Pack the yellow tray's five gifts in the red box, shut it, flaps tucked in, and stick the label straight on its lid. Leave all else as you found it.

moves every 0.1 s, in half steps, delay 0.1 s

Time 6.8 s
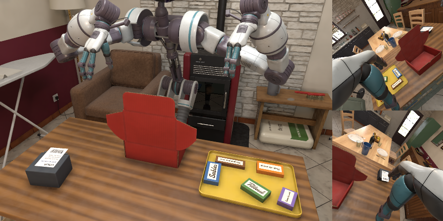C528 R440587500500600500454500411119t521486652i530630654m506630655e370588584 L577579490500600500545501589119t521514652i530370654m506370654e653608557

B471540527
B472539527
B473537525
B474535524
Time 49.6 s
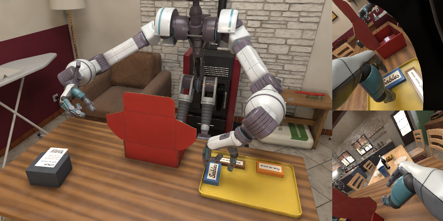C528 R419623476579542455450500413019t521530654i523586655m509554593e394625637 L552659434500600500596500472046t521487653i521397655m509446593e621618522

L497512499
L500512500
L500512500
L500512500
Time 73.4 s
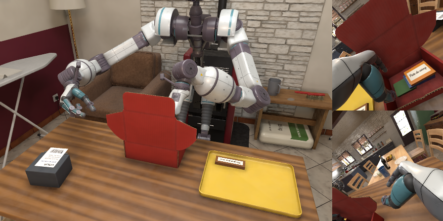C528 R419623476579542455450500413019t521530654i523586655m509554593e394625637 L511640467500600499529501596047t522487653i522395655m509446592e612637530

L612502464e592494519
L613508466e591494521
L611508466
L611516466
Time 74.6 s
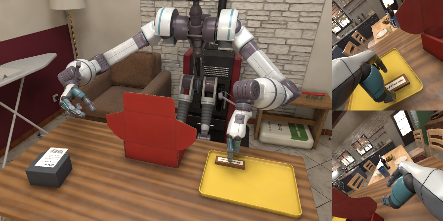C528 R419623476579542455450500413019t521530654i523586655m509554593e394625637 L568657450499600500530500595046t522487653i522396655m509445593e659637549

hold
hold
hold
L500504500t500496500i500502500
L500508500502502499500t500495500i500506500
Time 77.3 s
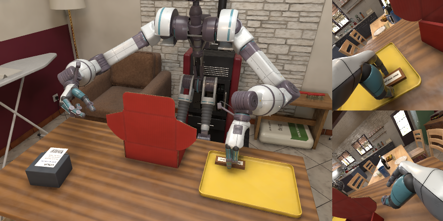C528 R419623476579542455450500413019t521530654i523586655m509554593e394625637 L569666451500600500530500595025t522474653i523412655m509445593e659639551

Lt500496500i500503500
Li501505499m500500499
Lt501491498i501510497m500500496
Lt501486497i502515496
L500496500m500500496
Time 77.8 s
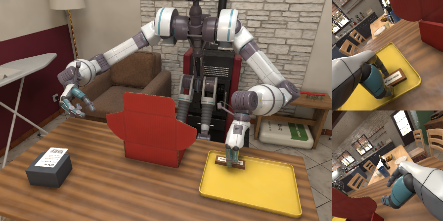C528 R419623476579542455450500413019t521530654i523586655m509554593e394625637 L569666451500600500530500595021t521472653i523416655m509445592e659639551

L500478500t501485497i502514497m500500496
L498456501m500500496
L492434502m500500496
L477424505
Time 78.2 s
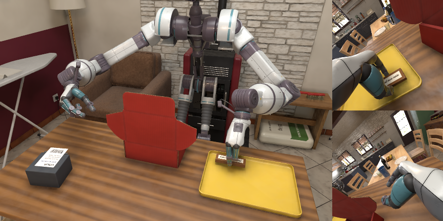C528 R419623476579542455450500413019t521530654i523586655m509554593e394625637 L568661451500600500530500595020t521472653i523417655m509445586e659637549

L445426513m500500496
L417436522
L400448528m500500496
L396456529500498500500e425498457
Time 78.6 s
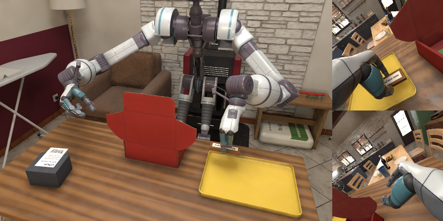C528 R419623476579542455450500413019t521530654i523586655m509554593e394625637 L559649453500600500530500595020t521472653i523417655m509445582e652636544

L392464530t502486497m500499498e420498460
L390476531
L388486532
L389496534
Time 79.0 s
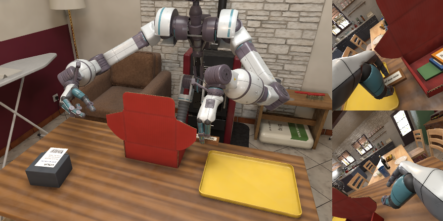C528 R419623476579542455450500413019t521530654i523586655m509554593e394625637 L535641460500600500529500596021t521471653i523417655m509444579e632636535

L387498534
L389498534e412502480
L389498534e410498483
L389498534e410498487
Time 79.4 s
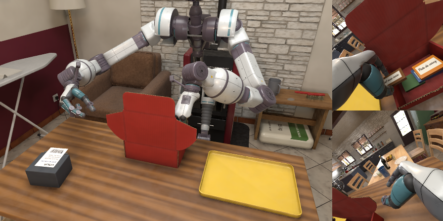C528 R419624476579542455450500413019t521530654i523586655m509554593e394625637 L513641466500600500529500596021t521471653i523417655m509444579e614637531

L388498536e405498493
L395500534e412498495
L412498528
L437498518
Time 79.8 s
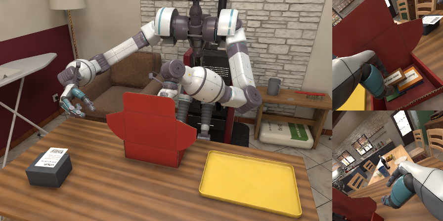C528 R419623476579542455450500413019t521530654i523586655m509554593e394625637 L491641473500600500529500596021t521471653i523417655m509444579e596637529

L468498510
L490500503
hold
hold
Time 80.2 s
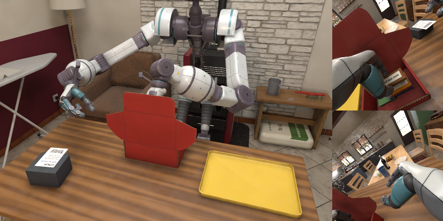C528 R419623476579542455450500413019t521530654i523586655m509554593e394625637 L485641475500600500529500596021t521471653i523417655m509444579e593636529

L499510498
L499524496500502500500
L499540498
L499546498
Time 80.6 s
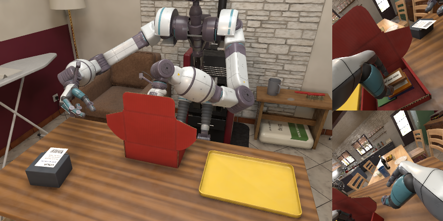C528 R419623476579542455450500413019t521530654i523586655m509554593e394625637 L485644474500600500530500595021t521471653i523417655m509444579e593638531

L502542499498500501500
L502528499
L500518500
L500510500
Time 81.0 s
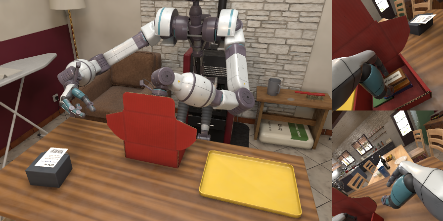C528 R419623476579542455450500413019t521530654i523586655m509554593e394625637 L485651474500600500530500595021t521471653i523417655m509444579e595641532

L500508500
hold
hold
L500498500
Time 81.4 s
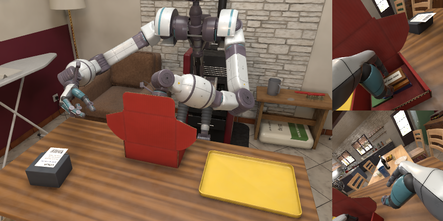C528 R419623476579542455450500413019t521530654i523586655m509554593e394625637 L485652474500600499530501595021t521471653i523417655m509444579e595642533

hold
R502500499t500502500i500498500 Lt501493499i501508499
R504500499t500506499i500497500m500500499 L500498500t501500500i500501500
R508500498t500502500i500499500m500500499 Lt500501500i500499500
R510500497t500503500i500499500 L500496500
R511500496t500499500m500500501 L500486500t500501500i500499500
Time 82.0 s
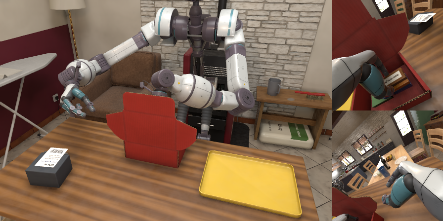C528 R420623476579542455450500413015t521534653i523584655m509554592e394625636 L485652474500600499530501595023t522473653i522415655m509444579e595642533

R511500494 L501468502e498482488
R513500494 L503446503t500505500i500495500m500500501
R513500494 L508428506t500508500i499491499m500501506
R511500496 L516416512t500510500i499489499m500502509
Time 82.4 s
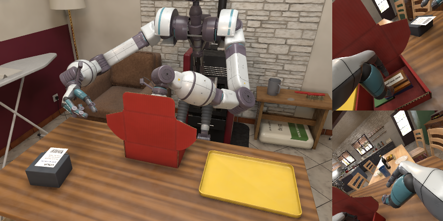C528 R422624475579542455450500413015t521533653i523583655m509554593e395625635 L486644474500600499530501595028t522476653i522412655m509444580e594638530

R511498496 L529408518t500506500m500502509
R511498496 L538404519t500502500m500500507e511462475
R513500496 L537400516m500499505e506454473
R511500494 L525396507e493448473
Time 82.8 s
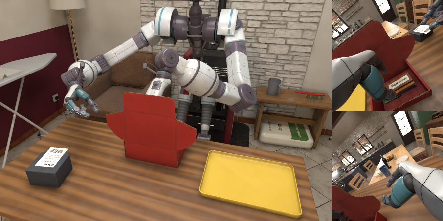C528 R425623474579542455450500413015t521533653i523583655m509554593e395626634 L491626478499600499530501595039t522483653i521402654m509446591e596631526

R511500494 L513394500e478442471
R511502494500498500500 L502394493e469436470
R511504496 L496394489e480416464
R513500496 L494394487e503386457
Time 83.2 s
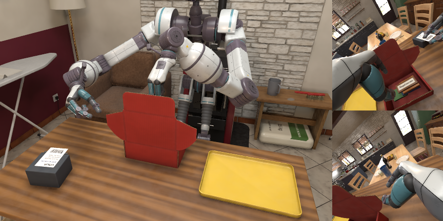C528 R427623473579542455450500413015t521533653i523583655m509554593e396626633 L494608478499600499530501595039t522483653i521402654m509445593e593622522

R513498496 L496392482e523362453
R515500495 L493416466e530362461
R513500496 L484450436e515392474
R509500495 L476484419503500501500e494436489
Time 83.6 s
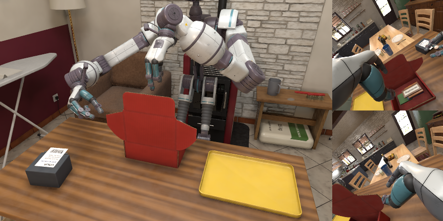C528 R430623472579542455451500413015t521533653i523583655m509554593e396626632 L492586473501600499530501595039t522483653i521402654m509445593e596592512

R507504496 L476504424
R503500495 L481508447
L492506475
hold
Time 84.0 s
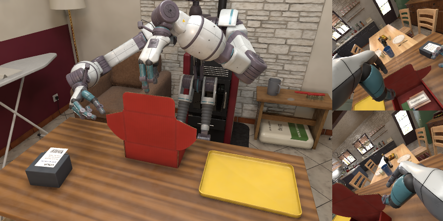C528 R431624471579542455451500413015t521533653i523583655m509554593e397626631 L488586460501600501530499595039t522483653i521402654m509445593e592588512

hold
L500502500
hold
hold
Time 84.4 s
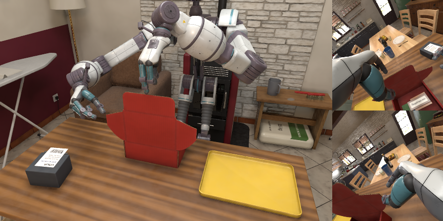C528 R431623472579542455451500413015t521533653i523583655m509554593e397626631 L489586460500600500530500595039t522483653i521402654m509445593e593589512

R498502501 L497502499
L497502499
R498500501 L498502501
hold
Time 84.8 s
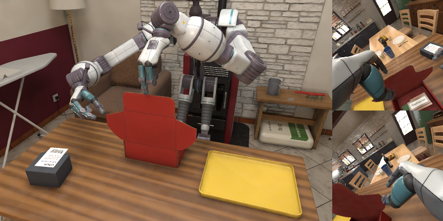C528 R431624471579542455451500413015t521533653i523583655m509554593e397626632 L488586459500600500530500595039t522483653i521402654m509445593e592589512

hold
hold
L500510500
L500524500
L501542504494500502500
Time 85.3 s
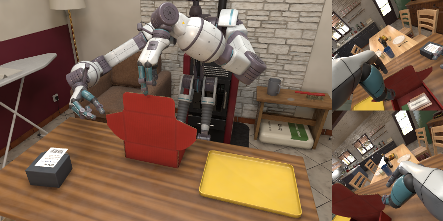C528 R431624471579542455451500413015t521533653i523583655m509554593e397626631 L488588460500600500530500595039t522483653i521402654m509445593e593590512

L502550506487500504500
L504554511479500507500
L507548515471498509500
L509540520460500513500e561550512
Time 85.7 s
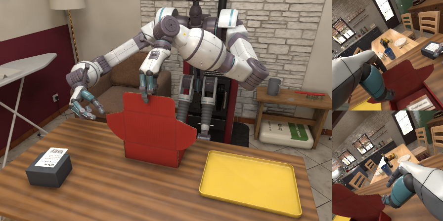C528 R430624471579542455451500413015t521533653i523583655m509554593e397626631 L488597461497599490530511595039t522483653i521402654m509445593e597597513

L508530525450500516500e568550516
L509528527447500517500
L507528527447500517500
L508532525447500517500m499500500
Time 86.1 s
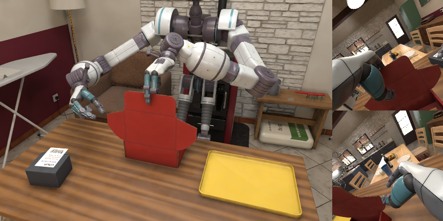C528 R431623472579542455451500413015t521533653i523583655m509554593e397626631 L490603464486587453526549583039t522483653i521402654m509445593e612610518

L505534523447500517500e550562530
L506542525452502515500e544560532
L507548529460502513500m500501500e538558532
L507558529468500510500e531558532
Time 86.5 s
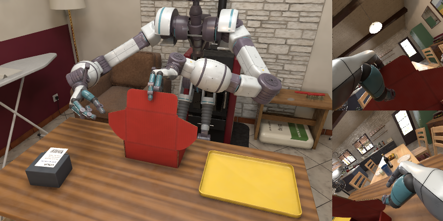C528 R431623472579542455451500413015t521533653i523583655m509554593e397626631 L491606468478567429520574564041t522483653i521399654m508445594e619619522

L505564523473500509500i500505501
L503568516481500506500m500502498
L501562510489500504500i501507500
L501554504494500502500i501511500e509524516
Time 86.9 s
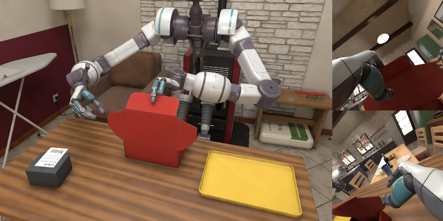C528 R431624472579542455451500413015t521533653i523583655m509554593e396627631 L492616474474550418514586548042t522483653i520395655m508447592e625632529

L500542500i502512500
L499524498i502511500m500499500
hold
Lm500499501
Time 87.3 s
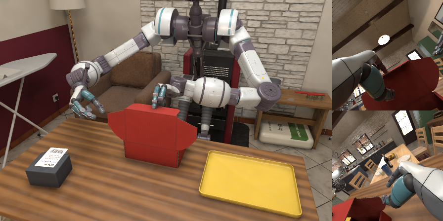C528 R431623472579542455451500413015t521533653i523583655m509554593e396627631 L493621475473549417514587547038t522483653i521402655m508446592e626633531

L498506494i501507499
hold
hold
L499506496i501504500
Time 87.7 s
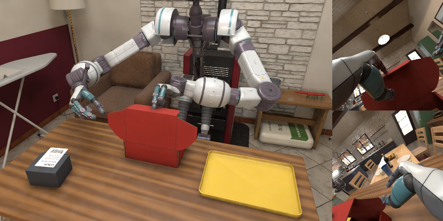C528 R431623472579542455451500413015t521533653i523583655m509554593e396627631 L493621475473549417514587547037t522483653i521404654m508446593e626633531

hold
L501500502t500497500i501501500
L504492513t500493500i500501500
L511480528t500490500i500501500
L518470543t500489500i500500501e512490498
